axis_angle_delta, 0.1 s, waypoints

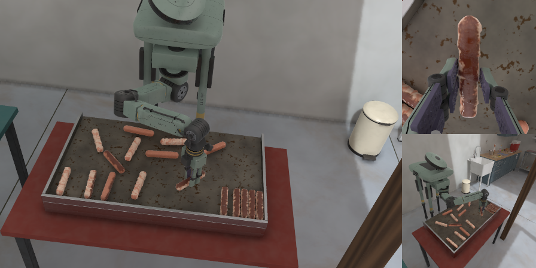R 732 138 81, 0 0 -100, -72 -70 0, 28. Base. Camera 1789 153 1284, -74 0 -68, -8 99 9

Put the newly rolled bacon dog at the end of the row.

position: 0.4 2.3 0.0; rotation: 0.00 0.00 1.00 13.0; gripper: 2.6
base: 0.0 0.0 0.0
